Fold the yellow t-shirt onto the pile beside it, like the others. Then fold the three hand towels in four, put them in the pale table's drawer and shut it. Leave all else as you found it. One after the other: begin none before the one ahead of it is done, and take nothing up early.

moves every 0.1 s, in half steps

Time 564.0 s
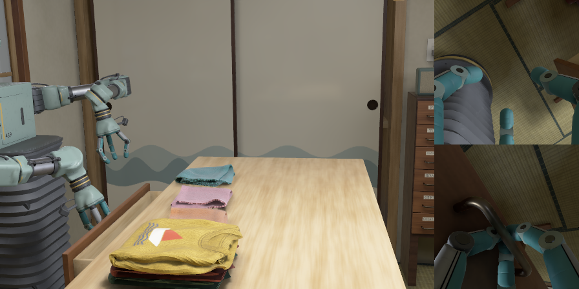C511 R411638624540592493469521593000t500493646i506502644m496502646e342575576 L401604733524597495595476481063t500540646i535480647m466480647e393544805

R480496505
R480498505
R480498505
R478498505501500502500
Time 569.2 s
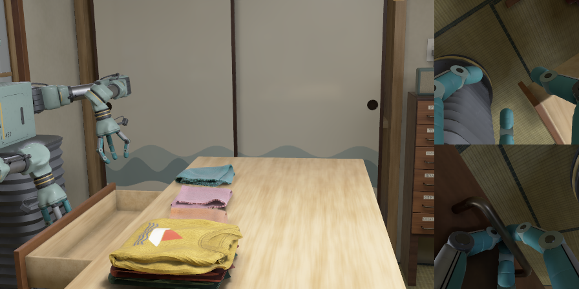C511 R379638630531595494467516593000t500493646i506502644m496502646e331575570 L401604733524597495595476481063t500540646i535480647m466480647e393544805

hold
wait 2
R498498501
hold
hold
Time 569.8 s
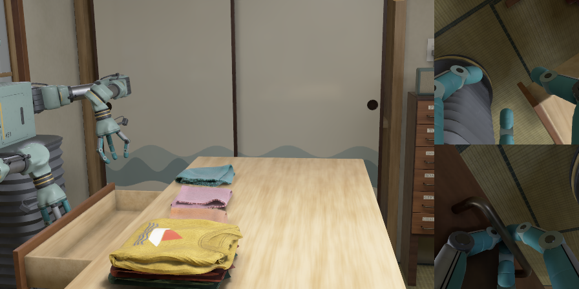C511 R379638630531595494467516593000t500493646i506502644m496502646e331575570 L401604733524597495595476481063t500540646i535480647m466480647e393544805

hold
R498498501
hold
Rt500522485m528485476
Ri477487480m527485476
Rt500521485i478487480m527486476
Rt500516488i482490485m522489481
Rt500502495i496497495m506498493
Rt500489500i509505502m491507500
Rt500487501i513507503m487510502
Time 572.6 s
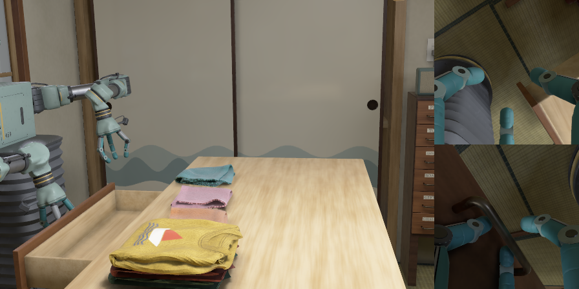C511 R379637630530595495468516593039t500472647i524513646m477514647e331575570 L402604732524597495595476481057t500538646i531482646m469482646e394544805

R488470503500502504500 L523482483501500502500
R486462504500502504500 L528476479501502502500
R484456503502502505500t500496500i503502500m496502499 L535472475
R486452502502504505500t500495500i505503500m495503499 L543472469501502502500
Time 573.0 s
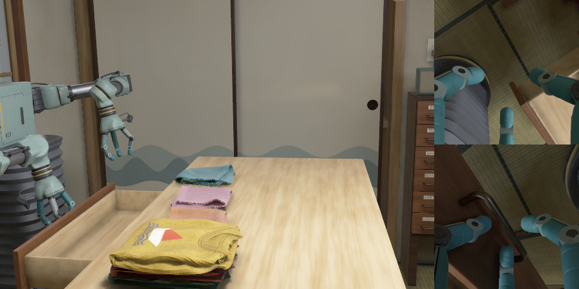C511 R376631631527596495468514594042t500470647i525514646m475514647e332572570 L407600728523597496595477480059t500538646i533481647m467481647e395542802

R489450500503506507500i504503500 L550474464
R496452500501506508500 L554476460501502502500
R499454498501506508500t500499500 L558480458
R500458496503506507500 L560482458
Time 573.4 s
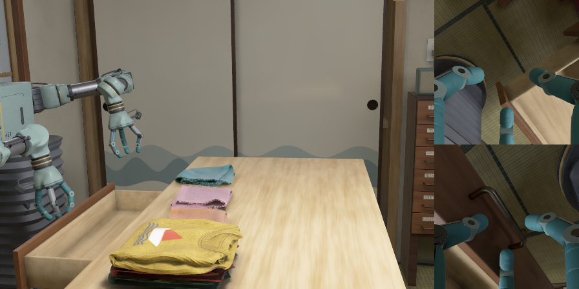C511 R376625630524597495470512595049t500468647i528516647m472516646e334567569 L415597723521598496595478480059t500538646i533481647m467481647e398539795

R501460493503508507500 L562484457500502500500
R501462488502508505500 L561484455
R501462488502508505500 L563484454
R504464489502508505500 L563486454500502500500
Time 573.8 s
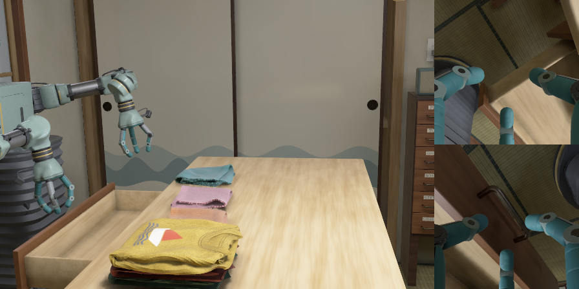C511 R376618628520598496475509596050t500467647i528516647m472516646e333564569 L427595714521598496595479479059t500538646i533481647m467481647e401538787

R504464489503508507500 L562488457
R507466490503508507500 L560490458500502500500
R507464492503508507500t500496500i504502500m496502500 L561492459
R508464494501508506500t500492500i507504500m493504500 L559492460500502500500
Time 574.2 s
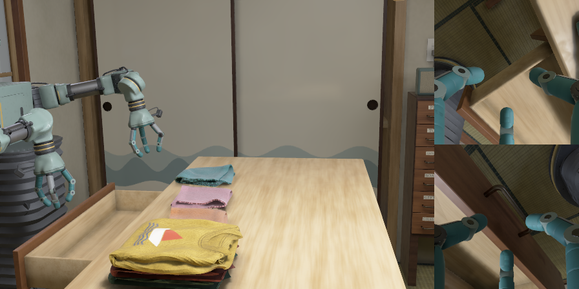C511 R377613627515599497479506598054t500465647i530517647m470517646e333561568 L437593706520598496595479478059t500538646i533481647m467481647e404537777

R511462495501510506500 L557496461
R519460498498510505500 L553498463500504500500
R528460498498512505500 L552502465
R541458499495512504500 L553502467
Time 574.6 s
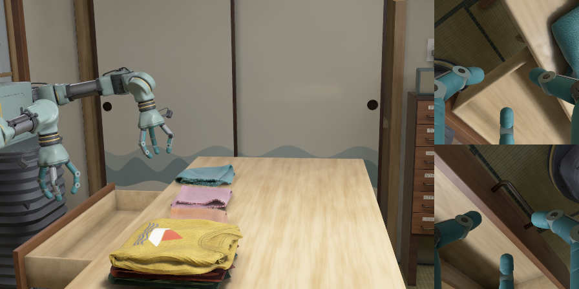C511 R381607626512599496485506599065t500459647i535520647m465520646e336557569 L446593700520598496595480476059t500538646i533481647m467481647e406537768

R551458497495514504500 L551506468
R564458495493512503500 L550508469500502500500
R571458497493514503500 L547510468
R577458496493512503500 L548510470498502501500
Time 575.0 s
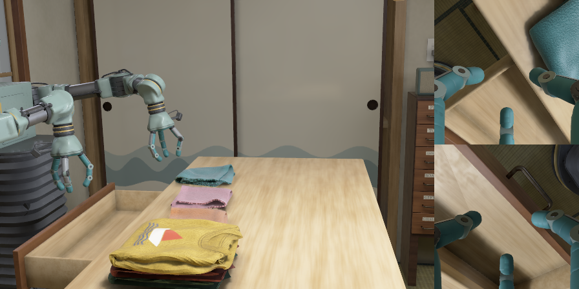C511 R391600625509599491492509599065t500459647i535520647m465520646e344552573 L455595694519598496595481475059t500538646i533481647m467481647e406538758

R577458496495512504500 L546510470
R573462496495512504500 L543508474497502499500
R564464495495510502500 L538506476
R554470498496510502500 L532506479500502500500
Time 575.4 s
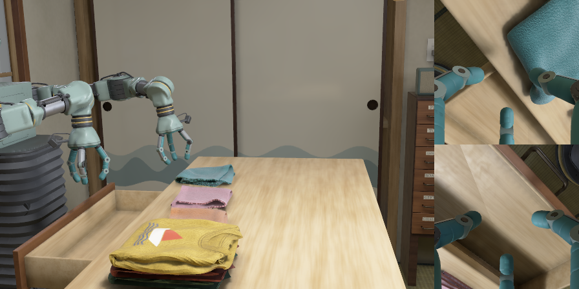C511 R402595623505599489498511599065t500459647i535520647m465520646e352547579 L462597690519598495595481474059t500538646i533481647m467481647e406540748

R543472498496508502500 L528504483500502500500
R530480499498506501500 L520502486
R522484499498504501500 L514500492
R512488501 L507500497
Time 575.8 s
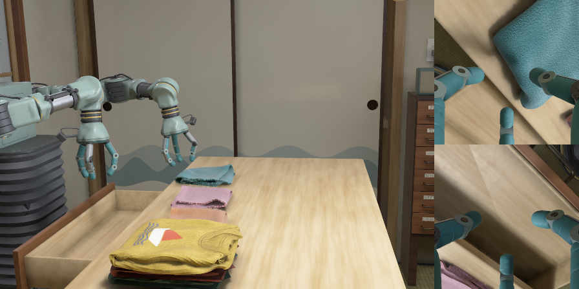C511 R409591623504599487502513599065t500459647i535520647m465520646e355543582 L466598687518598495595481473059t500538646i533481647m467481647e405541741

R505492502
hold
hold
L498500501t500501500i501499500m499499500
L500504500
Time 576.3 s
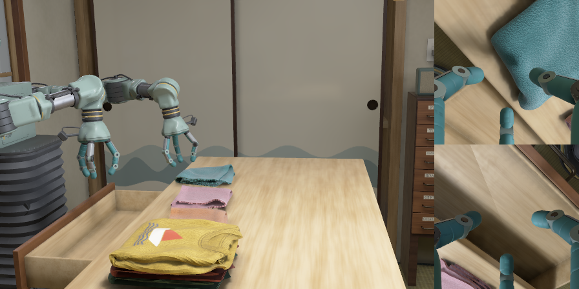C511 R409591623504599487502513599065t500459647i535520647m465520646e356543583 L467598686518598495594481473060t500538646i533481647m467481647e405542740

L501512497
L503516497
L504520494
L504520494
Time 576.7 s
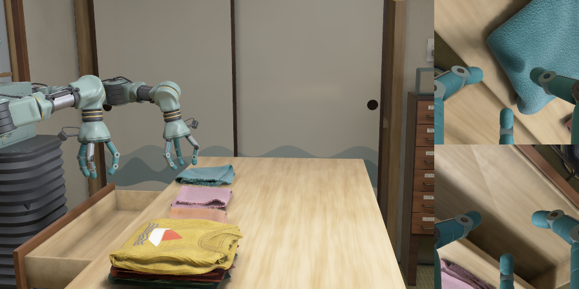C511 R409591623504599487502513599065t500459647i535520647m465520646e356543583 L468601685518598495594481473061t500539646i534481647m467481647e405543737

L503520497
L502520499
L500522500
L500522500
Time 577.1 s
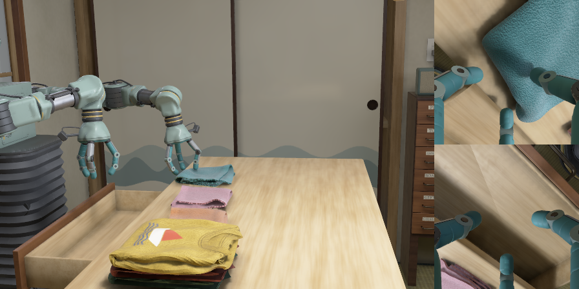C511 R409591623504599487502513599065t500459647i535520647m465520646e356543583 L469605684518598495594481473061t500539646i534481647m467481647e404546734

L498520501
L499514503
hold
hold
